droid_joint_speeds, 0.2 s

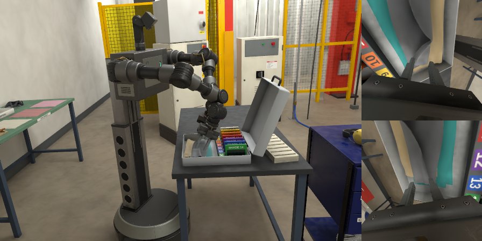R joints 90 1 -133 66 -73 32 32, 505 -181 70, -39 -21 -90, 79 43 -44, 36. L joints 97 -16 -142 75 -36 41 95, 444 -19 69, -38 2 -93, -93 5 38, 35. Torso joints 794. Base. Camera 1057 -1415 662, -45 84 -31, 89 46 -6

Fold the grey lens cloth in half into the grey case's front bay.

[-0.04, -0.01, -0.05, -0.01, 0.07, -0.01, 0.02, 0.68, 0.00, -0.11, -0.23, -0.07, 0.30, 0.07, 0.15, 0.68, -0.008, 0.000, 0.000, 0.00]
